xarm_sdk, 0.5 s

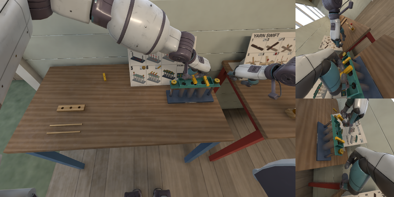R 556 -518 173, 34 -33 -88, 71 71 0, 8, tips 24 38 133, 26 78 135, 9 54 93. L 572 -264 198, 28 1 -96, -12 99 -3, 1, tips 25 -43 133, 27 -72 135, 9 -56 79. Base. Head -3 55. Camera 104 -5 694, 57 -3 -82, -5 -100 0
right.set_servo_cartesian([556.0, -517.6, 173.3, 179.9, 28.3, 135.1])
right.set_gripper_position(56)
right.move_thumb(24.2, 37.9, 133.1)
right.move_index(26.4, 78.1, 135.5)
right.move_middle(8.7, 54.2, 92.6)
left.set_servo_cartesian([571.8, -264.0, 197.7, -178.3, 16.3, -172.5])
left.set_gripper_position(8)
left.move_thumb(24.5, -42.6, 132.6)
left.move_index(27.2, -72.2, 134.7)
left.move_middle(8.6, -56.1, 79.0)
base.move(0.0, 0.0, 0.0)
head.move(-3.1, 55.1)

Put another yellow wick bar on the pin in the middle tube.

right.set_servo_cartesian([556.9, -517.1, 174.1, 179.8, 28.3, 135.1])
right.set_gripper_position(54)
right.move_thumb(24.3, 37.8, 133.1)
right.move_index(26.0, 78.0, 135.4)
right.move_middle(8.7, 54.3, 92.1)
left.set_servo_cartesian([593.9, -292.8, 175.9, -177.2, 16.0, -177.9])
left.set_gripper_position(0)
left.move_thumb(25.4, -47.2, 130.9)
left.move_index(28.2, -67.4, 132.6)
left.move_middle(8.6, -56.1, 78.9)
base.move(0.1, 0.0, 0.0)
head.move(-3.0, 55.0)
